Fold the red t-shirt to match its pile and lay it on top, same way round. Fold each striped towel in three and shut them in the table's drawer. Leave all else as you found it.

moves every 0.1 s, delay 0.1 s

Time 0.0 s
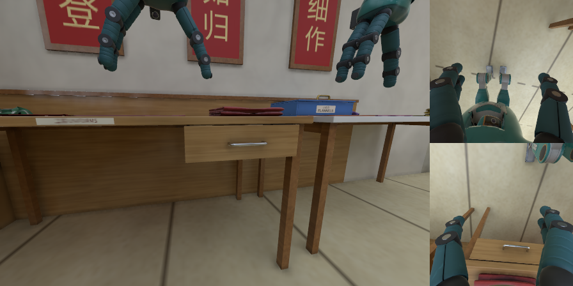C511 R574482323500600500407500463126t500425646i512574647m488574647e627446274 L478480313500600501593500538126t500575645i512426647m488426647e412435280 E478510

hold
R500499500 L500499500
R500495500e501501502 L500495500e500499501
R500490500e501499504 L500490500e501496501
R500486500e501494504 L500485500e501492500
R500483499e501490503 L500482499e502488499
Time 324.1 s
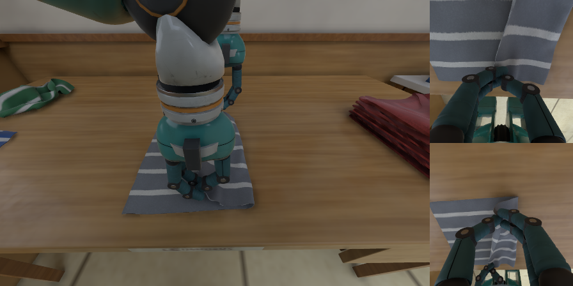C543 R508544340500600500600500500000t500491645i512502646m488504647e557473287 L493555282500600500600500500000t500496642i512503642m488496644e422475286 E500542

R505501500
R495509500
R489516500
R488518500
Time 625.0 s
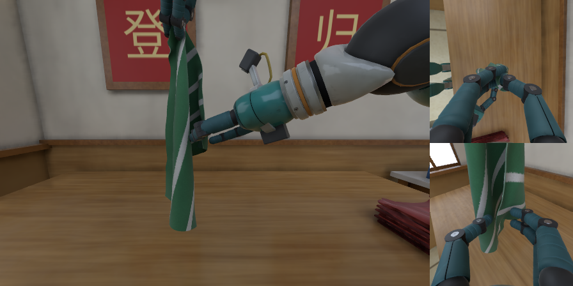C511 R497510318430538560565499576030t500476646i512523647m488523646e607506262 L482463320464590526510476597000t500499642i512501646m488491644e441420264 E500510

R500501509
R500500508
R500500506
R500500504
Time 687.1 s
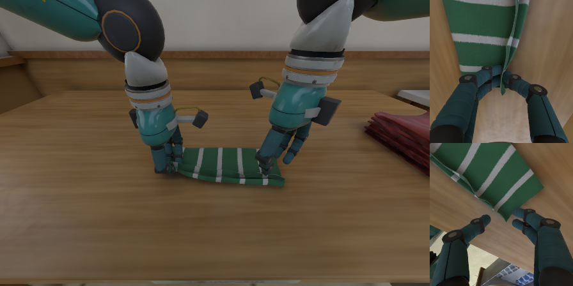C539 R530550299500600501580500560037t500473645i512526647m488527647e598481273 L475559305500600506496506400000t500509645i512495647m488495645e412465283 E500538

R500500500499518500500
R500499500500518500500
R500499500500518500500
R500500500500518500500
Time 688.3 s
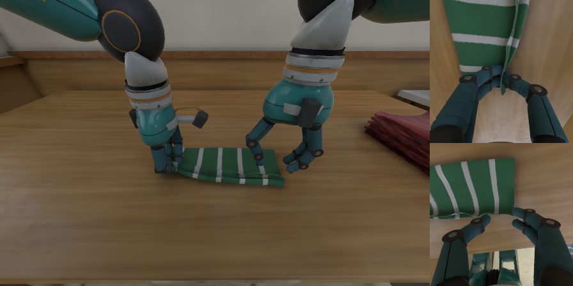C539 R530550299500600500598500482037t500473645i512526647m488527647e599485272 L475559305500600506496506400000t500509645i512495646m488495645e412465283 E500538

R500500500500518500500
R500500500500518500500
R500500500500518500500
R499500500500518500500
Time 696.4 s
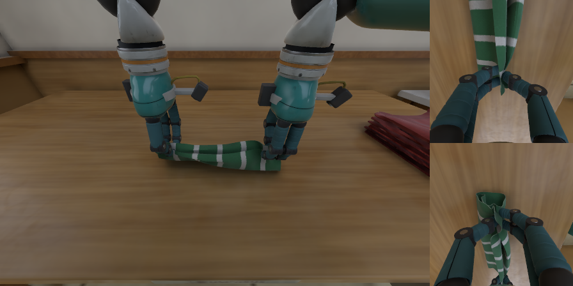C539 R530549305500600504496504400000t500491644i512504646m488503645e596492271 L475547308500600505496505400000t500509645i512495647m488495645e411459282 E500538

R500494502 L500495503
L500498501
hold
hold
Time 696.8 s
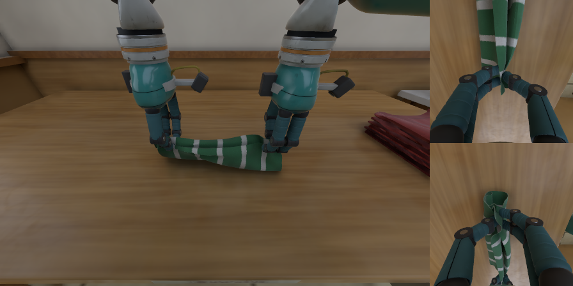C539 R530546306500600504496504400000t500491644i512504646m488503645e596490272 L476545309500600504496504400000t500509645i512495647m488495645e411458282 E500538

hold
R499496501 L500496501
R499491502500500499500 L499491502e500491499
R499486504500499499500 L499486503
R500483504 L499484503500499500500
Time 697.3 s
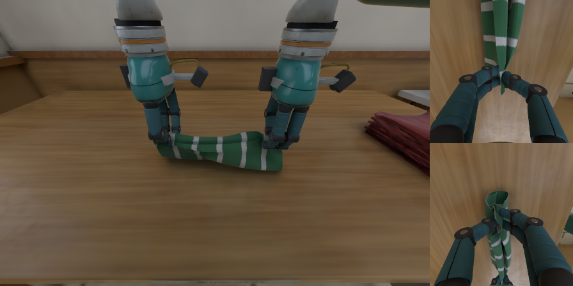C539 R529544307500600504496504400000t500491644i512504646m488503645e596489273 L475542309500600504496504400000t500509645i512495647m488495645e411456282 E500538

R500481504500499500500 L499481503
R499480504501499500500 L499479503501499500500
R498477505501498500500 L498477502501499500500
R498475504 L497476502501498500500
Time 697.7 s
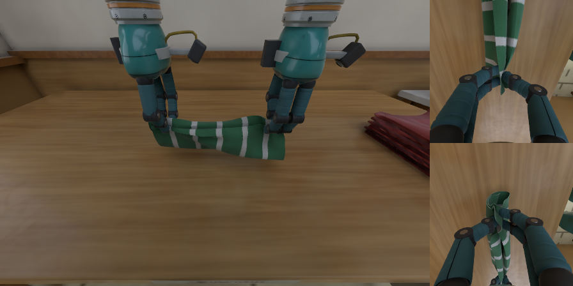C539 R529535309500600504498504400000t500491644i512504646m488503645e595485274 L475534311500600505498505400000t500509645i512495647m488495645e410451281 E500538

R498474504501499499500 L498475503
R498475503 L498475502501500500500
R498475503502500500500e498480505 L497475502502500500500
R497475502502500500500e500475504 L497475502
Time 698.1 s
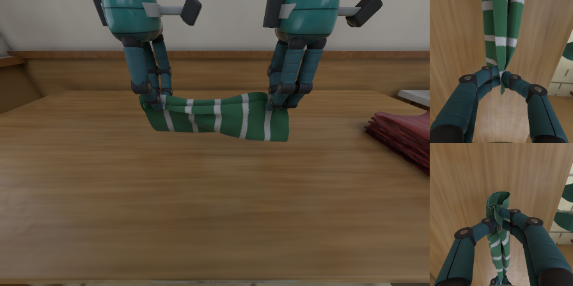C539 R528524310500600506499506400000t500491644i512504646m488503645e594479276 L474523312500600506499506400000t500509645i512495647m488495645e408446279 E500538

R497476502e498478503 L497476501501500500500
R497477502501500500500 L497478501501500500500
R497481501502500500500 L498481501501500500500
R498483501e498485502 L498483501501500500500
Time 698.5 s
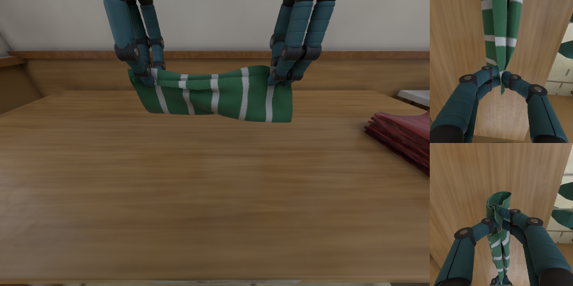C539 R527514311500600508499508400000t500491644i512504646m488503645e593470278 L473513312500600508499508400000t500509645i512495647m488495645e406441276 E500538

R498485501e499482501 L498485500501500500500
R499488500e499484501 L498488500501500500500
R499494500e500491500
R500498500
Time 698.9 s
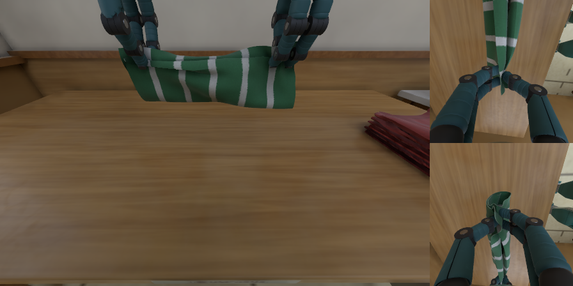C539 R526508312500600509499509400000t500491644i512504646m488503645e592464278 L472507312500600510499510400000t500509645i512495647m488495645e405438275 E500538

R500500500501500500500 L500500500
hold
hold
hold
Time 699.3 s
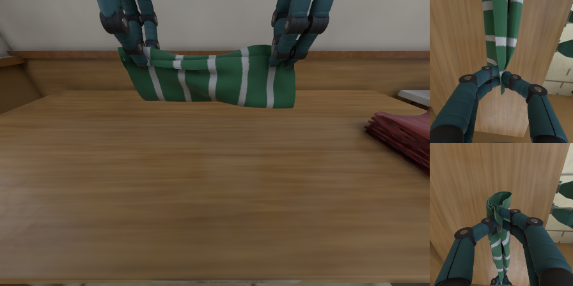C539 R526508312500599510499510401000t500491644i512504646m488503645e593463278 L472507312500600510499510400000t500509645i512495647m488495645e405438275 E500538

hold
R500500501 L500500501
L500499502
R500500501
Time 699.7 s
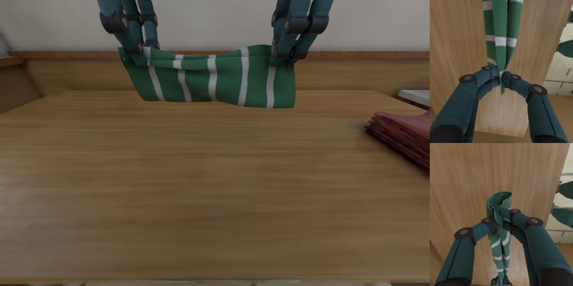C539 R526508312500599510499510401000t500491644i512504646m488503645e593463278 L472507313500600510499510400000t500509645i512495647m488495645e405438275 E500538

hold
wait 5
B500500498
B501500493
B501499487
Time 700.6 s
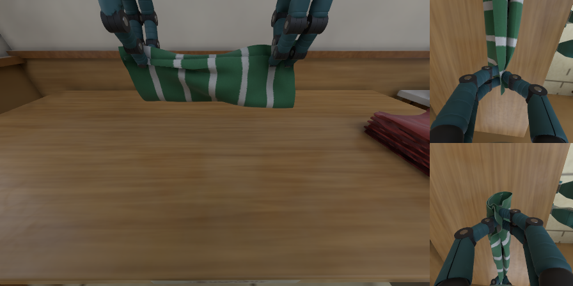C539 R526508312500599510499510401000t500491644i512504646m488503645e592463278 L472507313500600510499510400000t500509645i512495647m488495645e405438275 E500538

B502498480
B503498473
B504498467
B504497461
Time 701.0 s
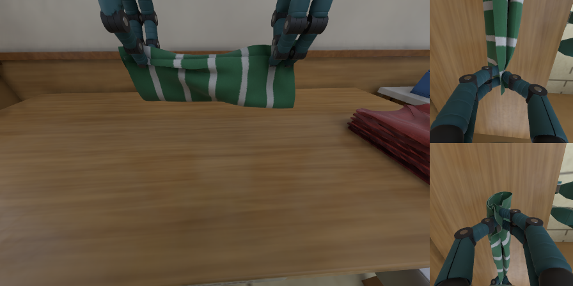C539 R526508312500599510499510401000t500491644i512504646m488503645e591463279 L472507313500600510499510400000t500509645i512495647m488495645e404438274 E500538

B504496455
B505496449
B506496443
B506495438
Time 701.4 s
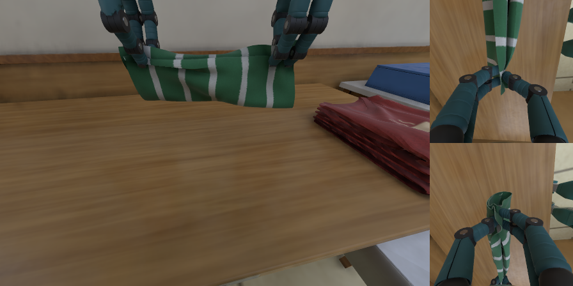C539 R526508312500599510499510401000t500491644i512504646m488503645e591463280 L472507313500600510499510400000t500509645i512495647m488495645e403438273 E500538

B506495434
B507495430
B508494426
B508494423
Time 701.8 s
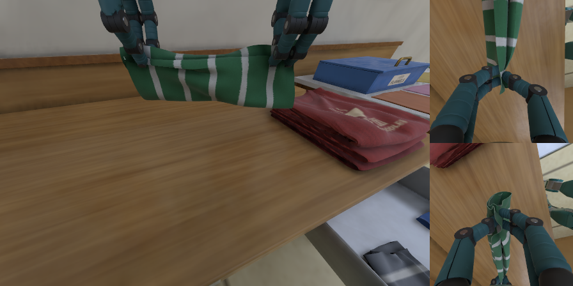C539 R526508312500599510499510401000t500491644i512504646m488503645e590463280 L472507313500600510499510400000t500509645i512495647m488495645e403438272 E500538

B508494421
B508493419
B508493417
B508493415
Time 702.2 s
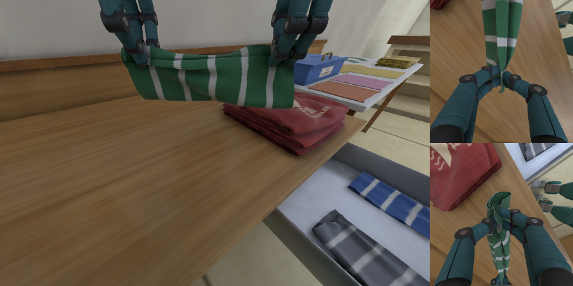C539 R526508312500599510499510401000t500491644i512504646m488503645e590463280 L472507313500600510499510400000t500509645i512495646m488495645e403438272 E500538

B508493414
B508493414
L500500499501500500500 B508494415
B508494417
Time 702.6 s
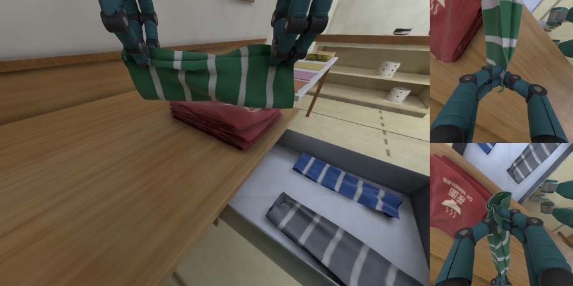C539 R526508312500599510499510401000t500491644i512504646m488503645e590463280 L472507313500600510499510400000t500509645i512495646m488495645e403438271 E500538

B508493418
B508493420
B508494423
L500500500 B507495425
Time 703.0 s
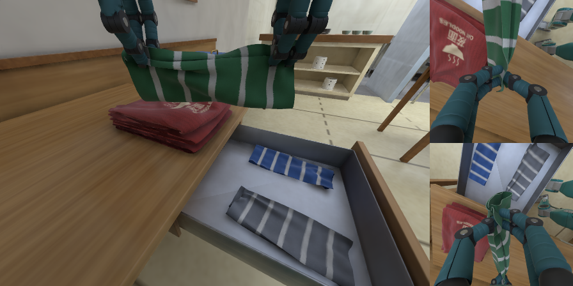C539 R526508312500599510499510401000t500492644i512504646m488503645e590463280 L472507313500599510499510401000t500509645i512495646m488495645e403437271 E500538

B507495429
B507495433
B506495438
B506495443
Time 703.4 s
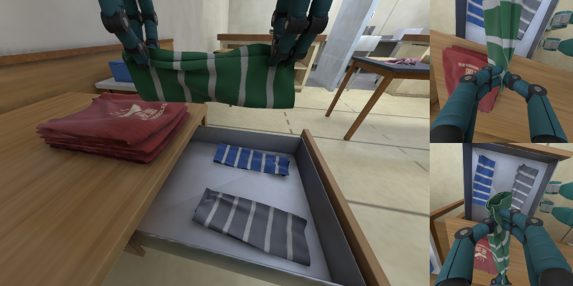C539 R526508312500599510499510401000t500492644i512504646m488503645e591463280 L472507313500599510499510401000t500509645i512495646m488495645e403437272 E500538

B505496448
B505496453
B504497458
B503498465
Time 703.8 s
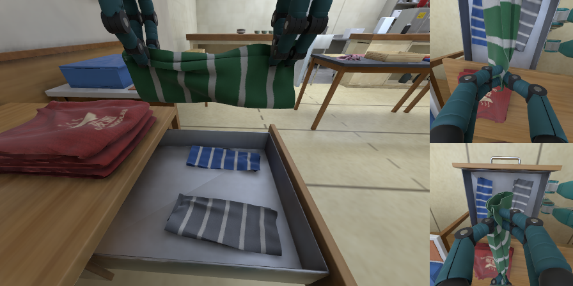C539 R526508312500599510499510401000t500492644i512504646m488503645e591463279 L472507313500599510499510401000t500509645i512495646m488495645e404437273 E500538

B503498472
B502498479
B502499485
B501499492
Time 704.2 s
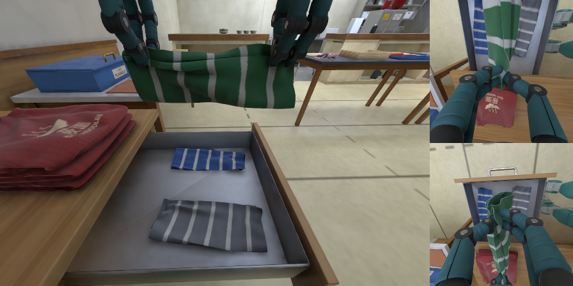C539 R526508312500599510499510401000t500492644i512504646m488503645e592463278 L472507313500599510499510401000t500509645i512495646m488495645e405437274 E500538

L499500500
hold
hold
hold
